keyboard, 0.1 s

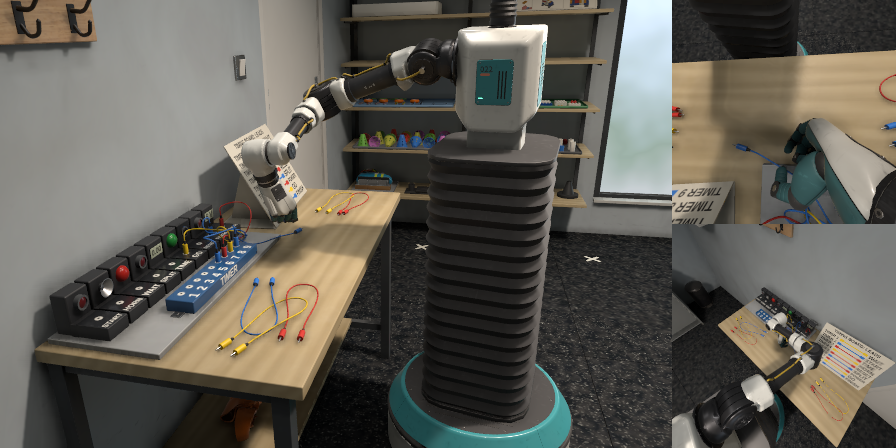R -170 488 1456, -21 69 69, 65 62 -43, 11, tips 17 28 106, 17 66 108, 6 43 74, -10 40 66, -21 39 59. Base. Camera 1307, -1 34 94, 100 3 0

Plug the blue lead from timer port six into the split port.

> d2 f3 w7 k2 q1 l4
